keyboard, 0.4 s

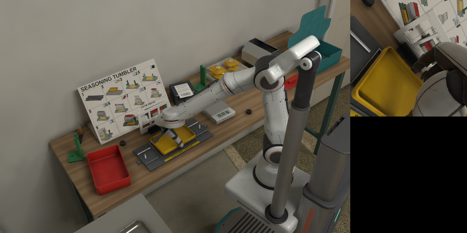R -90 1166 1183, 27 94 19, -57 0 82, 79, tips 21 -2 177, 21 133 178, 9 64 89, -14 61 79, -31 59 72. Base. Camera 1218, -4 66 75, 100 7 0

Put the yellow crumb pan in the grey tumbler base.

> d1 f8 w1 x16
